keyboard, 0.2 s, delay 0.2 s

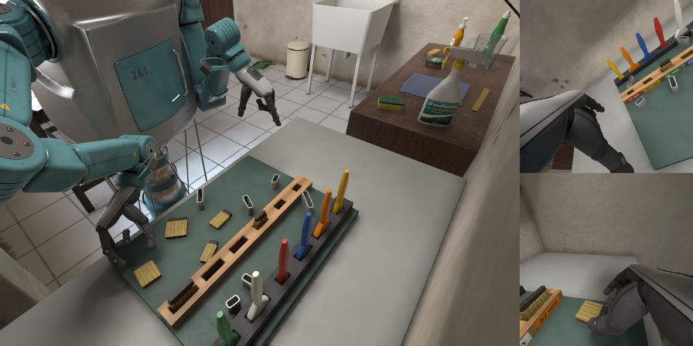R -270 493 311, 43 74 -51, -75 -2 -66, 32, tips 15 14 125, 15 77 126, 6 44 73. L -12 391 668, 0 100 0, -89 0 46, 72, tips 15 12 123, 16 -106 124, 6 -44 74. Base. Camera 562, -2 67 75, 100 3 0

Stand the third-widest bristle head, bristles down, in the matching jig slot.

R> d1 f5 s2 z4
